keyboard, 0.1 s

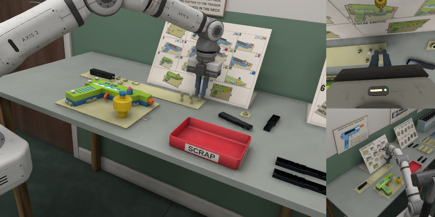R 163 365 894, 0 100 0, 88 0 -47, 12. Base. Camera 397, 3 44 90, 100 -8 0

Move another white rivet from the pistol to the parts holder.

> f2 z10
